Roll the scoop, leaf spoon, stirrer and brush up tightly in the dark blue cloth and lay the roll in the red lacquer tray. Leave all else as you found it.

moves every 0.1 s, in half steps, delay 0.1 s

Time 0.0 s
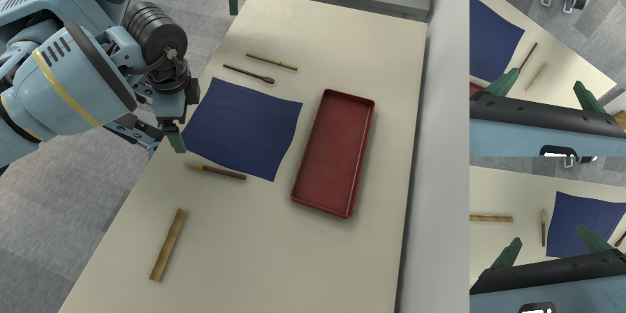C561 R470623335499600500504500600110e406579295 L497615432499600500503500600110e490571506

hold
B500498495
B501492483
B503484466
B504476451
B504471440
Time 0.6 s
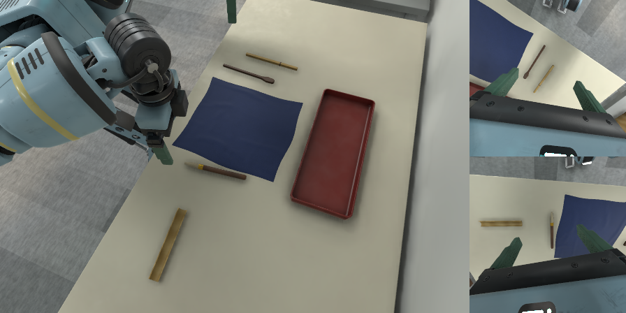C561 R464623325499600500511500599110e399579291 L497615420499600500510500600110e494571498

B504468434
B504468433
B503470437
B503475447
B503481460
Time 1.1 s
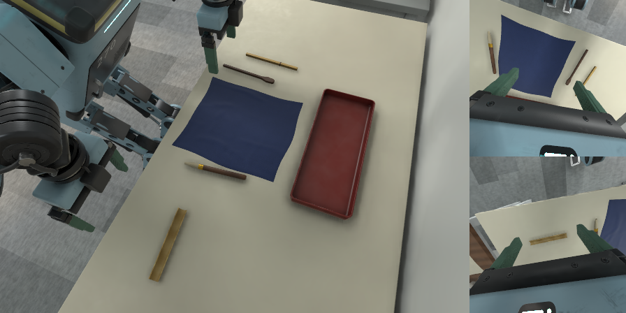C561 R438623296499600500532500595110e364579276 L491615381499600501531499595110e505571455

B502489476
hold
hold
hold
hold
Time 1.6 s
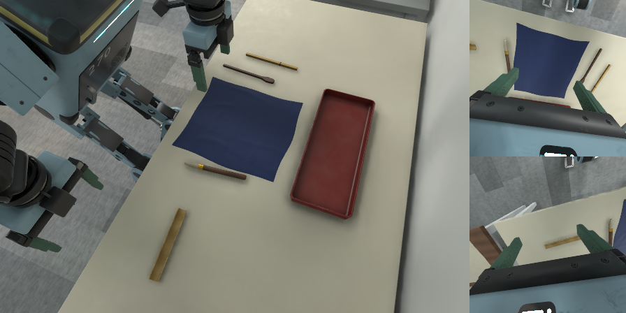C561 R426623287499600500539500592110e352579273 L486615368500600501539499592110e506571441

hold
hold
hold
hold
hold
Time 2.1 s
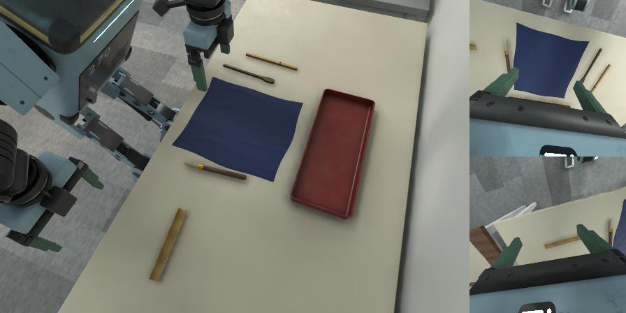C561 R427623287499600500539500592110e352579273 L486615368500600501539500592110e506571441

R501502497502496499500
R502506493501492497500
R505510490503486497500
R507514487505482496500
R510520486505476496500
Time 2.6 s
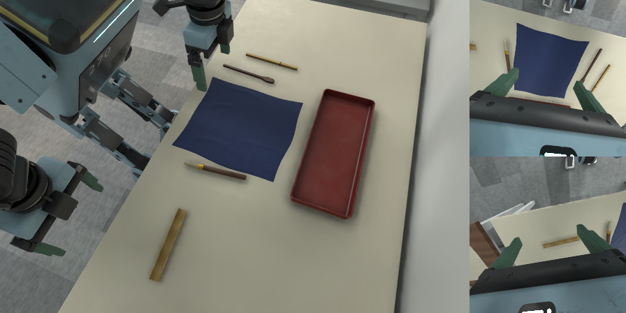C561 R427625286501600502532497595110e352582273 L486615368500600501539500592110e506571441

R512524486505470494500e500532494
R516526485505466494500e510542491
R521528487504460492500e513544490
R526534490504456492500e519542488
R533534492504452492500e528544489
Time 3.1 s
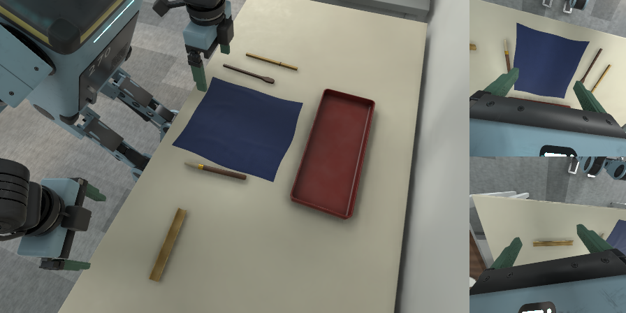C561 R432632282505600508500492600110e353592271 L486615368500600501539500592110e506571441

R536534495502448493500e536544487
R541534498498444494500e542540487
R544530501496442495500e546528488
R545528503496442495500e550526491
R545524505494442495500e552520492
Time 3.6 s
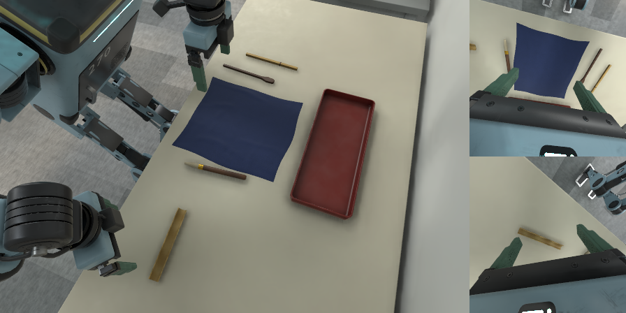C561 R442641281505599512451492587110e363602267 L486616368500600501539500592110e506571441

R546522507492444496500e548514493
R544516505491448497500e549506495
R539514505489450499500e547500496
R537510503490454501500e543498497
R532506503492462500500e537496499
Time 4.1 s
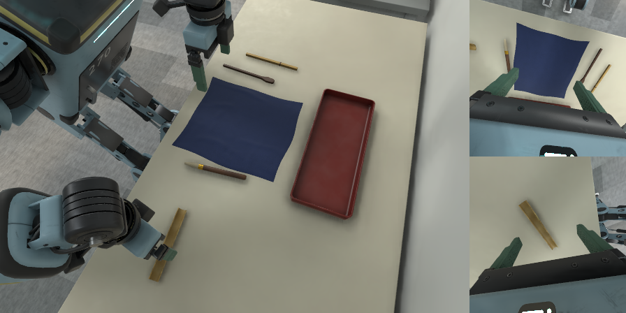C561 R453645283502600507417498556110e377605266 L486615368500600501539500592110e506571441

R526502502492468500500e529492499
R519502500492476500500e523490499
R513500500494484500500
R506500500498490501500
R503500501
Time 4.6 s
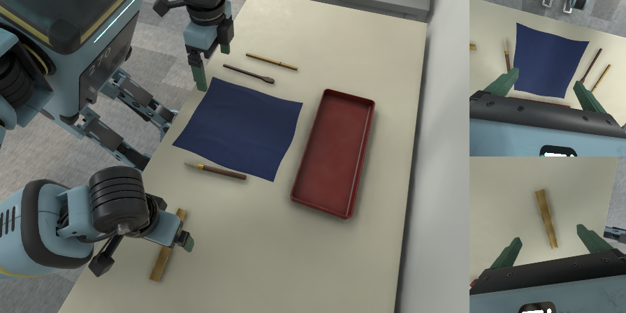C561 R459646283500600500405500531110e385604265 L486615368500600501539500592110e506571441

hold
hold
hold
L518526536500502500481
L538554574500504500461
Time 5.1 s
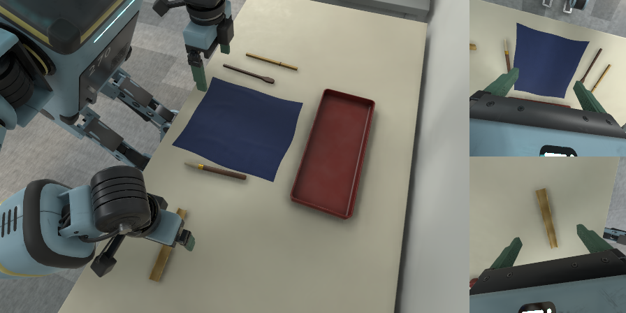C561 R459646283500600500405500530110e385604265 L486616369500600501539500592107e506571441

L546566593
L545564591500504500466e521540596
L542564588500504500500e513538596
L541566586500504500491e507542596
L541572584500504500500e501542590
